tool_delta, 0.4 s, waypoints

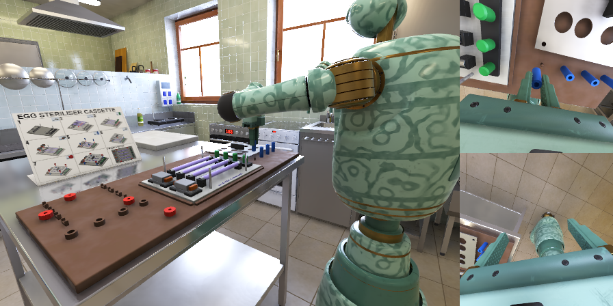R 482 111 1244, 0 100 -1, 100 0 -1, 110. L 100 216 979, 0 100 0, 60 0 80, 17. Base. Camera 323, -1 26 97, 100 3 0

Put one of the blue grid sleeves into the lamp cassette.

R499500500 L477360454500499500483 B500500500
